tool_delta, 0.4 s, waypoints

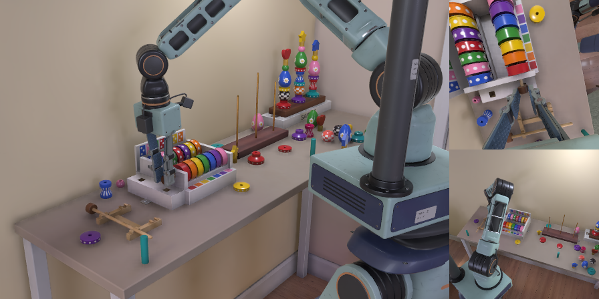R -142 511 1145, 5 100 6, 77 0 -63, 23. Base. Camera 591, 0 36 93, 100 -1 0

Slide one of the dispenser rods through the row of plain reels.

R511501501500500500490 B500500500
